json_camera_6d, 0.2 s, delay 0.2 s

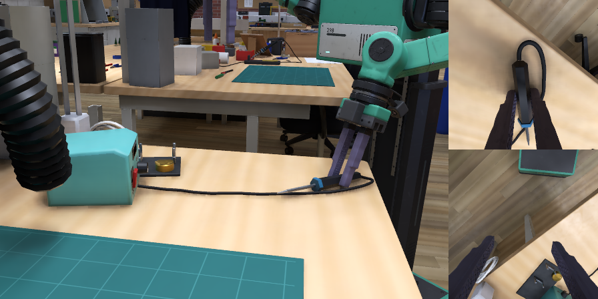R -12 -258 992, -1 95 31, 57 26 -78, 80. L 207 50 778, -32 94 11, 52 27 -81, 19. Camera 299, 2 -95 -31
{"right": {"position": [-0.012, -0.258, 0.992], "rotation": [0.823, -0.165, 0.544, 0.568, 0.261, -0.780], "gripper": 0.080}, "left": {"position": [0.207, 0.050, 0.778], "rotation": [0.792, 0.198, 0.578, 0.523, 0.271, -0.808], "gripper": 0.019}}

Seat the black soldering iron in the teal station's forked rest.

{"right": {"position": [-0.012, -0.258, 0.992], "rotation": [0.823, -0.164, 0.545, 0.568, 0.261, -0.780], "gripper": 0.080}, "left": {"position": [0.171, 0.002, 0.757], "rotation": [0.830, 0.219, 0.513, 0.449, 0.284, -0.847], "gripper": 0.000}}
